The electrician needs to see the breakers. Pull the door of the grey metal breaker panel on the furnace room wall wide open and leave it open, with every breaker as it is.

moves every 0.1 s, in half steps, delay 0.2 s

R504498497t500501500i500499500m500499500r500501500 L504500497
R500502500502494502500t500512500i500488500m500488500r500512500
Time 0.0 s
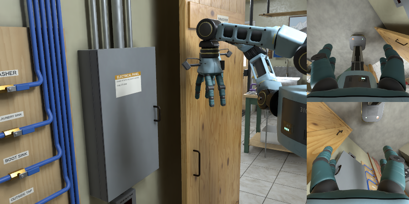C512 R562544559500600500519500402112t519434631i519566631m481566631r481434631e623513599 L545547480500600500481500598112t519566631i519434631m481434631r481566631e609512441

R496510501504486501500
R491518504509476502500t500511500i500489500m500489500r500511500 L505498495
R485524507511468502500t500511499i500490499m500490499r500510499
R480528510515462503500t500511500i500490500m500490500r500510500 L506496491
R478530511515458503500t500511500i500489500m500489500r500511500 L508494488502498500500
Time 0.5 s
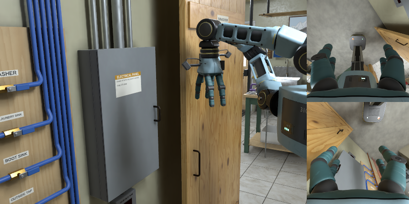C512 R561545560500600502527502404090t519447631i519554632m481554632r481446632e622514599 L545547480500600500481500598112t519566631i519434631m481434631r481566631e609512441

R476532511517454503500t500512500i500489500m500489500r500511500 L511494485
R475530509517452503500t500512500i500489500m500489500r500511500 L513492483
R475530509519452502500t500512500i500489500m500489500r500511500 L514492481502498500500
R475528509519454502500t500512500i500489500m500489500r500511500 L514492479
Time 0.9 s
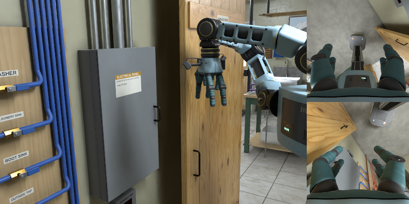C512 R557550562497599510548510413063t519462631i519541631m481541631r481459631e619515600 L546547478500600500480500598112t519566631i519434631m481434631r481566631e610511439

R475526509521454502500t500512500i500488500m500488500r500512500 L515492476502496500500
R475524509519454502500t500505500i500488500m500488500r500512500 L517492476
R475522509521452502500t500505500i500494500m500494500r500506500 L517490474502496500500e507498474
R475522507520454500500i500494500m500494500r500506500 L519490474502496500500e506500470
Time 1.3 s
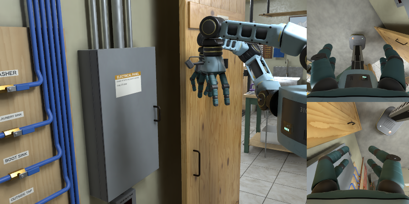C512 R553554564493598518566518427040t519475631i519530632m481530632r481470632e617515600 L547546476501600501479499598112t519566631i519434631m481434631r481566631e611510437

R473520508520454500500t500504499i500495499m500495499r500505499 L519490474502496500500e506500468
R473520506520454500500t500510497i500485495m500485495r500515495 L521490473
R471518506520454500500t500501500i500498500m500498500r500502500 L521490473502496498500
R473518506522454499500t500498501 L523492473
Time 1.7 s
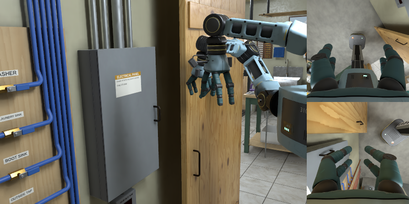C512 R548558566487596527583525450025t519480631i519521631m481521631r481479631e613516600 L550544472501600502477498597112t519566631i519434631m481434631r481566631e613509431

R471518506522454499500i500505502m500505502r500495502 L523492475504496499500
R470518504522454497500 L523492475
R468516505522454497500 L521492475504498499500
R466516503522454497500 L521492475
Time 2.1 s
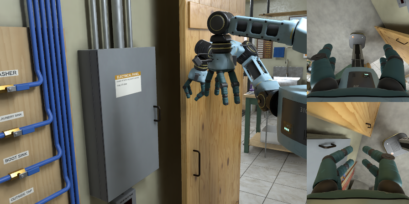C512 R543561568481592533593528476023t519480631i519519631m481519631r481481631e611517599 L553543468501600504475497597112t519566631i519434631m481434631r481566631e616508427

R464516505522454497500e478510501 L521494475502498498500
R460516506522454497500 L522494477
R457514509522454497500 L520494479502498500500e509502474
R455514511522454495500 L521494481502498500500e506506470
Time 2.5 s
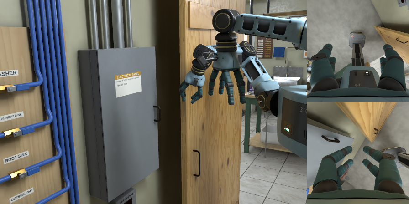C512 R537564569474589538596528503023t519480631i519520631m481520631r481480631e608518599 L556542464502600505474496596112t519566631i519434631m481434631r481566631e618508423

R452514514522454495500 L519496482502498500500
R450514515522454495500 L519496484502498500500
R448516515522456495500 L517496484502498500500
R448514513523456495500 L516496487
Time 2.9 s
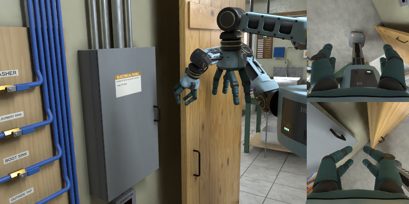C512 R530566570467585540594524526023t519480631i519520631m481520631r481480631e605519599 L558541462502600506473495596112t519566631i519434631m481434631r481566631e619508419

R450514513523458495500
R451512510522460495500 L511498492
R457510509520466496500
R464508505516472497500
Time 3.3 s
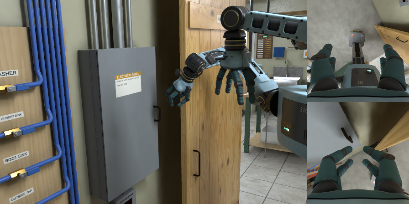C512 R521569573460582542585516550023t519480631i519520631m481520631r481480631e602520599 L560541460502600507472494596112t519566631i519434631m481434631r481566631e621508417

R477504505512480498500
R488502500
hold
hold
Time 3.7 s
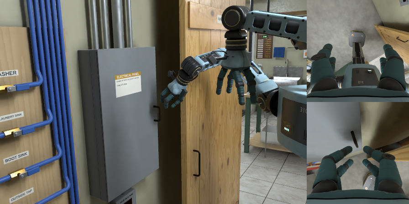C512 R514570574455579542576509565023t519480631i519520631m481520631r481480631e600520598 L560541460502600507472494596112t519566631i519434631m481434631r481566631e621508416

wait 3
L505500497
R505496497 L507498496
hold
hold
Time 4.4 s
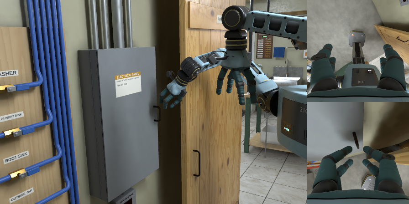C512 R513571574454578542574508566023t519480631i519520631m481520631r481480631e599520598 L560541460502600507472494596112t519566631i519434631m481434631r481566631e621508416

hold
hold
R502502500500498500500
R497512505500494500500
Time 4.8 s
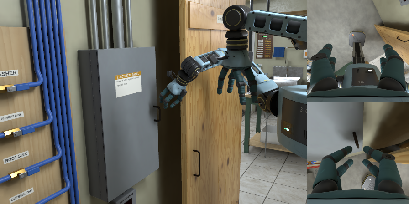C512 R514570574454578542574508566023t519480631i519520631m481520631r481480631e600520598 L561541459502600507472494596112t519566631i519434631m481434631r481566631e622508416

R492524510500490500500
R487536517500486498500 L504500499
R482544520500484498500
R478550521500486498500
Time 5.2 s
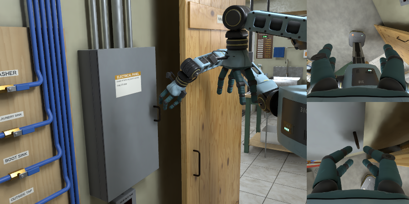C512 R512573575453579540572507569023t519480631i519520631m481520631r481480631e599522599 L561541459502600507472494596112t519566631i519434631m481434631r481566631e622508416

R474550524500488500500
R475546519
R477540519
R484530513
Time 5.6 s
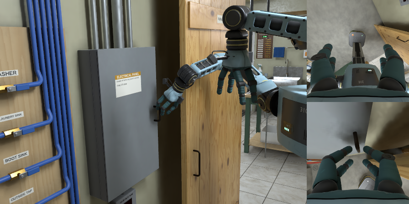C512 R508581579451579537567507574023t519480631i519520631m481520631r481480631e598526602 L561541460502600507472494596112t519566631i519434631m481434631r481566631e622508416

R489520508
R495512503
hold
hold
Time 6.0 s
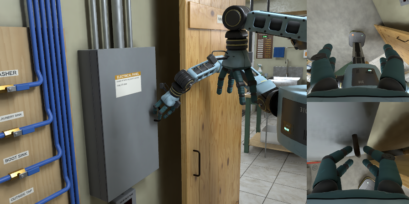C512 R506585581451579536566507574023t519480631i519520631m481520631r481480631e596527602 L561541460502600507472494596112t519566631i519434631m481434631r481566631e622508416

hold
hold
Rt500515499i500490499
hold
Ri500490499
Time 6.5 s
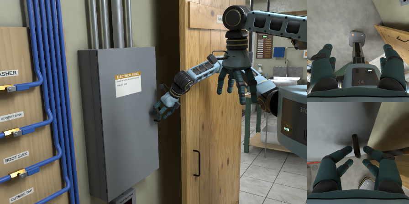C512 R505586581451579536566507574023t519480631i519520631m481520631r481480631e596527602 L561541460502600507472494596112t519566631i519434631m481434631r481566631e622508416

Ri500491498
R504498499
hold
hold
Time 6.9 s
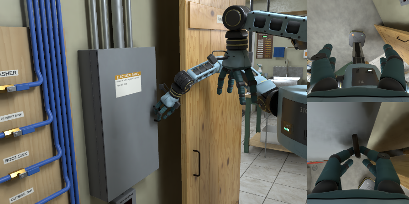C512 R505586581451579536566507574000t519494630i519508630m481520631r481480631e596527602 L561541460502600507472494596112t519566631i519434631m481434631r481566631e622508416

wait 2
R512498491502498500500
R523498483502494498500
R539498469504488497500
R552500456503484495500t500501499i500496499e515502511
R568498437505478495500t500501498i500493498
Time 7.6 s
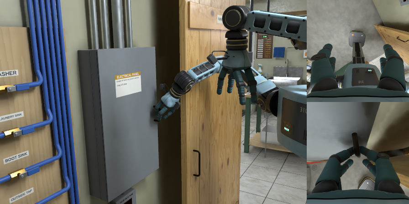C512 R506586580450579536566507575000t519494631i519508630m481520631r481480631e596527602 L561541460502600507472494596112t519566631i519434631m481434631r481566631e622508416

R580498422507472494500t500502498i500491497
R583498409507468492500i500491497
R582498401507466492500t500501500i500497499
R576498396505466493500i500498499
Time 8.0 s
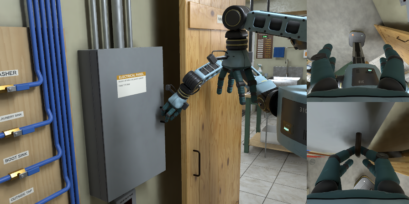C512 R516586571448579532556503583000t519493630i519505630m481520631r481480631e600526604 L561541460502600507472494596112t519566631i519434631m481434631r481566631e622508416

R570498395503466493500i500499499
R559498402503468493500
R551498412501472494500
R538498427501476494500
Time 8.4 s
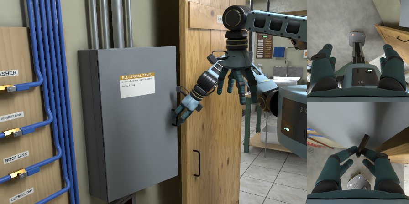C512 R526586557446580526542499591000t519493630i519506630m481520631r481480631e601524602 L561541460502600507472494596112t519566631i519434631m481434631r481566631e622508416

R529498441499482494500
R518498461
R510500480
hold
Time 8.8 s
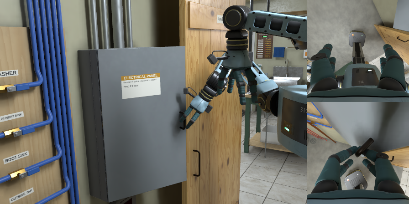C512 R533586545445581520529497596000t519493630i519507630m481520631r481480631e600520598 L561541459502600507472494596112t519566631i519434631m481434631r481566631e622508416

hold
hold
Rt500489501i500512501m500499500r500501500
Rt500481501i500519501m500506500r500494500
Ri500518501
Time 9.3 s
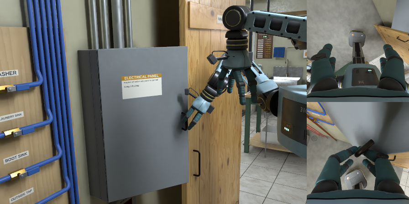C512 R534586542446582518527497596000t519493630i519507630m481520631r481480631e600519597 L561541460502600507472494596112t519566631i519434631m481434631r481566631e622508416

Ri500512500m500506500r500494500
hold
Ri500502500
R504498499
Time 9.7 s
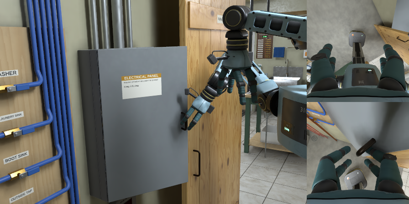C512 R534586542446582518527497596033t519475631i519524631m481525631r481475631e600519597 L561541459502600507472494596112t519566631i519434631m481434631r481566631e622508416

R511500494
R520500490
R539502482
R553500481
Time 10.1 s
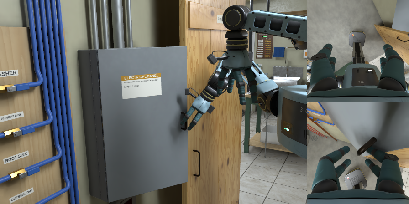C512 R534586542446582518527497596036t519474631i519526631m481526631r481474631e600519597 L561541460502600507472494596112t519566631i519434631m481434631r481566631e622508416

R562488495e522504518
R562470522502500498500
R555450558501500496500
R544440591500500492500
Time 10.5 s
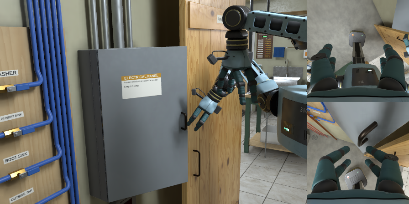C512 R543585540445582518527497596036t519474631i519526631m481526631r481474631e603519598 L561541459502600507472494596112t519566631i519434631m481434631r481566631e622508416

R527446619496498491500
R507460633494496491500
R476490632489490496500
R446522615486484501500e460782545
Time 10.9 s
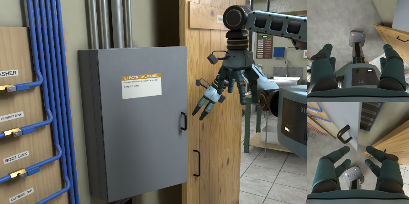C512 R548576556448584515526498597036t519474631i519526631m481526631r481474631e613536615 L561541459502600507472494596112t519566631i519434631m481434631r481566631e622509416

R419558580483480506500e447780503
R404586547480480512500
R398600519479484517500
R402604498476488521500
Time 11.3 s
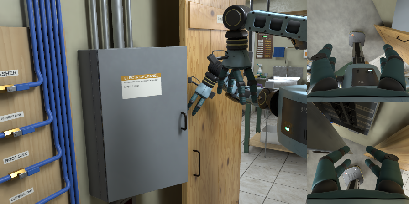C512 R539580571446584503517507598036t519474631i519526631m481526631r481474631e608568621 L561541460502600507472494596112t519566631i519434631m481434631r481566631e622508416

R419598484474490524500
R439592472472490522500
R462578463473492520500
R480562453477492515500
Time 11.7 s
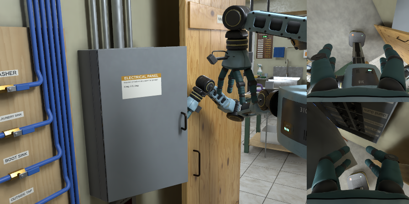C512 R523597569438577486507524597036t519474631i519526631m481526631r481474631e609597614 L561541459502600507472494596112t519566631i519434631m481434631r481566631e622508416

R494548440478492511500
R502538424477492509500
R510530402475490509500
R518526382473486508500e499544464
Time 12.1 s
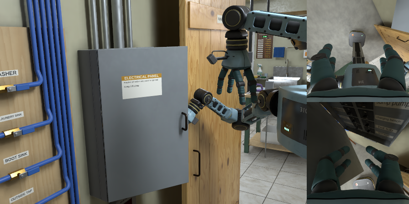C512 R520605563434571475502535594036t519474631i519526631m481526631r481474631e612604610 L561541460502600507472494596112t519566631i519434631m481434631r481566631e622508416

R521518367471484506500e491546457
R523512356470482504500e480544451
R518506351472482504500e466542446
R509504349476484503500e452538436
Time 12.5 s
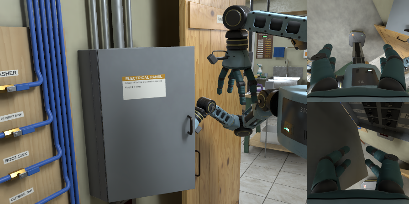C512 R522609545433564461494548588036t519474631i519526631m481526631r481474631e613611606 L561541460502600507472494596112t519566631i519434631m481434631r481566631e622508416

R497504347482486500500e435536424
R485504348485486499500e424530412
R474504348491488498500e418524401
R466504348494490499500e418518392
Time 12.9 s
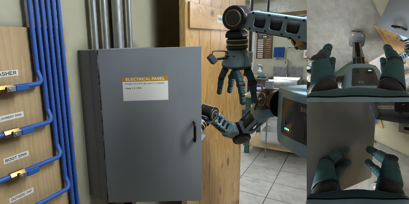C512 R522610518437557447487559580036t519474631i519526631m481526631r481475631e603618593 L561541460502600507472494596112t519566631i519434631m481434631r481566631e622508416

R461504351498492498500e421508386
R455502352500494498500e424498381
R448500358e428486380
R439498366502496498500e431474384
